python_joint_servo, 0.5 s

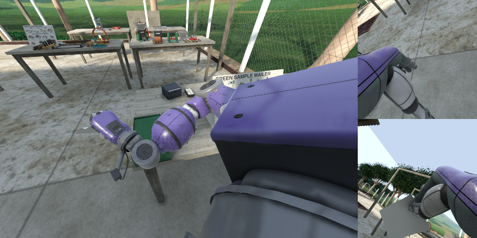R joints 87 57 -96 132 -47 -82 103, 530 -154 1001, 90 0 -44, 44 0 90, 0, tips 20 43 123, 19 52 126, 5 48 123, -12 49 120. L joints 69 83 -49 131 58 -60 41, 436 275 917, -4 1 -100, -98 21 4, 96, tips 15 12 123, 21 -105 125, 4 -106 125, -12 -106 122. Torso joints 405. Base. Head -57 43. Camera 140 -70 1291, 40 -61 -68, -84 -54 0
right.servo_j([1.524, 0.997, -1.673, 2.312, -0.825, -1.437, 1.795])
right.gripper.move(0.000)
right.move_thumb(0.020, 0.043, 0.123)
right.move_index(0.019, 0.052, 0.126)
right.move_middle(0.005, 0.048, 0.123)
right.move_ring(-0.012, 0.049, 0.120)
left.servo_j([1.206, 1.444, -0.861, 2.289, 1.019, -1.039, 0.715])
left.gripper.move(0.096)
left.move_thumb(0.015, 0.012, 0.123)
left.move_index(0.021, -0.105, 0.125)
left.move_middle(0.004, -0.106, 0.125)
left.move_ring(-0.012, -0.106, 0.122)
torso.move(0.405)
base.move(0.000, 0.000, 0.000)
head.move(-0.996, 0.749)

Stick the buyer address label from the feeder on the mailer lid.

right.move_thumb(0.016, 0.058, 0.117)
right.move_index(0.020, 0.038, 0.120)
left.servo_j([1.206, 1.443, -0.861, 2.288, 1.019, -1.038, 0.714])
left.move_index(0.021, -0.106, 0.124)
left.move_middle(0.004, -0.107, 0.125)
base.move(0.005, 0.025, -0.095)
head.move(-0.995, 0.749)
